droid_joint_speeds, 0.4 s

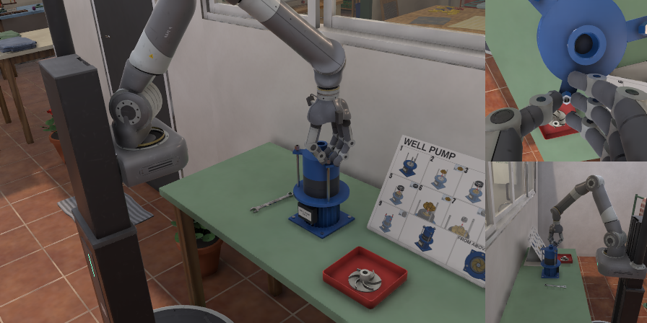R joints 40 26 6 107 -18 55 -36, 484 -298 263, 0 0 -100, 98 -19 0, 9, tips 0 -16 175, 30 11 177, 0 16 179, -30 11 176. Torso joints 841. Camera -330 -1245 891, 44 78 -45, 85 -53 -8

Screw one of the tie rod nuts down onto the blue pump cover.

[-0.36, 0.00, -0.45, 0.00, 0.27, 0.01, 1.79, 1.00, 0.000, 0.000, 0.000, 0.000, -0.003, 0.000, 0.000, 0.000, 0.000, 0.000, 0.000, 0.000, 0.000]
